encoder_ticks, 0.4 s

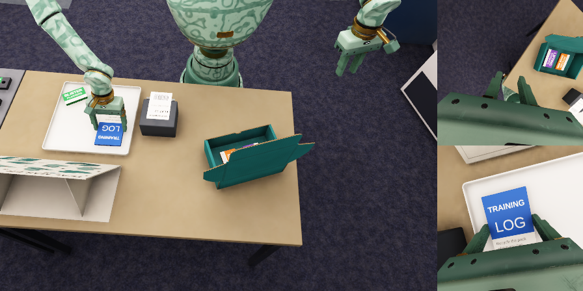R joints 38 79 -80 109 50 -47 81, 349 -443 779, 31 -7 -95, -23 -97 0, 89. L joints 116 57 -105 113 125 -101 91, 462 277 1089, 14 2 -99, 10 -99 0, 34. Torso joints 364. Base. Camera 971 -241 1745, -44 15 -88, 20 98 6
2476,2952,1136,3285,2613,1509,2972,89,3363,2700,854,3330,3465,902,3088,34,364,0,0,2048

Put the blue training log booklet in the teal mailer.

2511,3030,1168,3381,2704,1455,2934,79,3363,2700,854,3330,3465,902,3088,34,364,0,0,2048
